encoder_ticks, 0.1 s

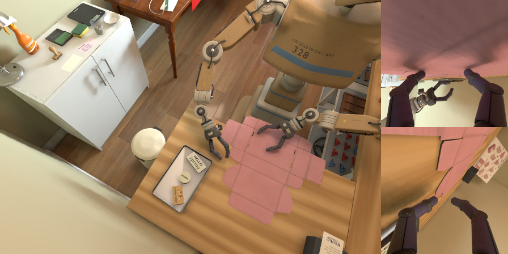R joints 68 33 -101 52 2 31 43, 610 -178 810, 51 76 -40, -21 56 80, 26, tips 0 -22 146, 0 21 146. L joints 75 16 -121 103 2 -46 3, 427 -26 777, 57 -55 -61, 70 71 1, 80, tips 0 48 146, 0 -48 147. Torso joints 443. Base. Camera 929 -179 1723, -38 -20 -90, -46 89 -1
2821,2426,900,2645,2073,2403,2533,26,0,-22,146,0,21,146,2904,2230,675,3223,2068,1520,2077,80,0,48,146,0,-48,147,443,0,0,2048

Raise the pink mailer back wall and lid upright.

2821,2426,900,2646,2073,2403,2533,26,0,-22,146,0,21,146,2879,2208,592,3217,2279,1471,1919,80,0,49,146,0,-48,147,443,0,0,2048
